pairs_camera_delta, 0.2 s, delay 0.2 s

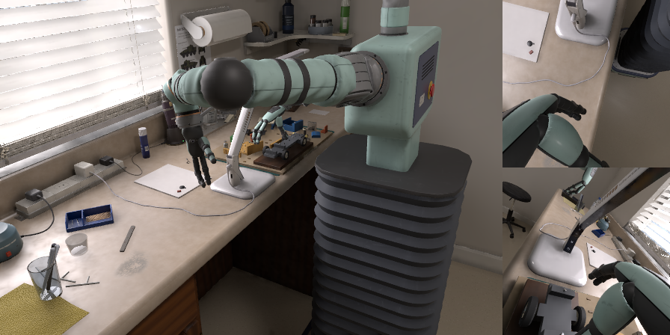R 66 -90 1413, 2 97 26, -88 14 -46, 81, tips 13 -18 99, 18 94 101, 3 94 102. L -98 9 1011, 41 81 -41, 24 -53 -81, 81, tips 13 10 103, 18 -89 104, 3 -90 105. Base. Camera 612, -4 -90 -43

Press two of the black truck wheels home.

R: position x=+14 y=+10 z=-4 rotation rx=+4.0 ry=+27.7 rz=+17.0 thumb thumb_x=+0 thumb_y=-1 thumb_z=-1 index index_x=+0 index_y=-1 index_z=+2 middle middle_x=+0 middle_y=-1 middle_z=+2 | L: position x=+0 y=+0 z=+0 | base forward=+0 left=+0 turn_left=+0.0
